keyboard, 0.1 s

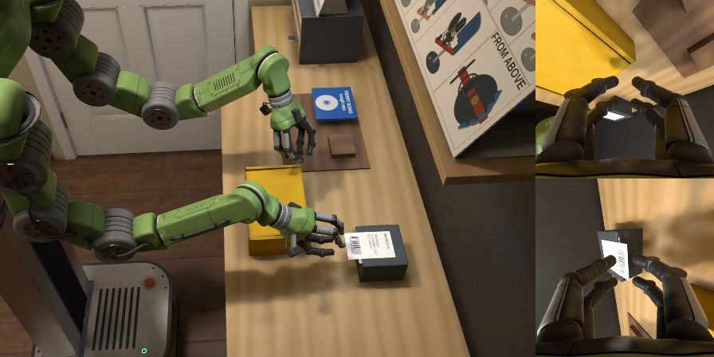R 166 1143 766, 81 58 -1, -58 81 1, 22, tips 18 -19 146, 18 19 147, -18 19 147, -18 -19 147. L 91 1109 1020, 32 89 -32, 70 0 72, 18, tips 19 17 147, 18 -17 147, -18 -16 147, -18 17 147. Base. Camera 1249, 1 77 64, 100 -1 0

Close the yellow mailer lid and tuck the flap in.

R> d4 f5 w2 l1
